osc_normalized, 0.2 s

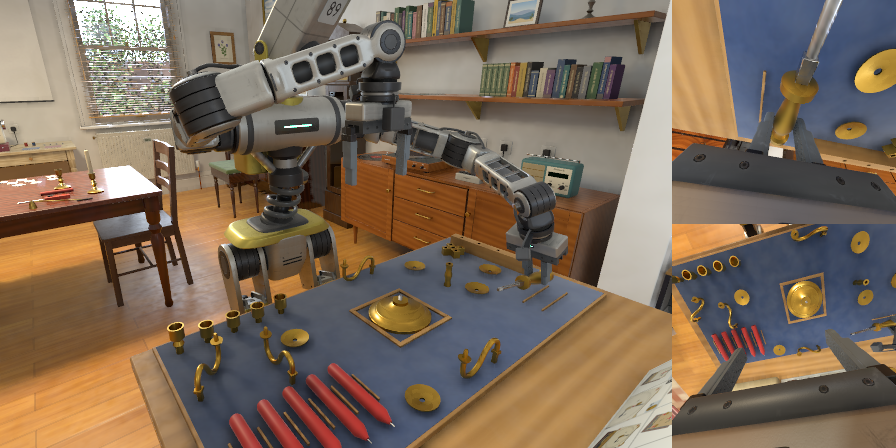R 425 -14 1162, 0 0 -100, -5 100 0, 110. L 547 368 893, -1 36 -93, -100 -5 0, 28. Base. Camera 941 -453 1316, -78 52 -35, 56 83 -1

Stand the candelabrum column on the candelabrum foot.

[0.000, 0.000, 0.000, 0.000, 0.000, 0.000, -1.00, -0.140, -0.281, 0.121, -0.405, -0.014, -0.003, 0.99, 0.000, 0.000, 0.000]
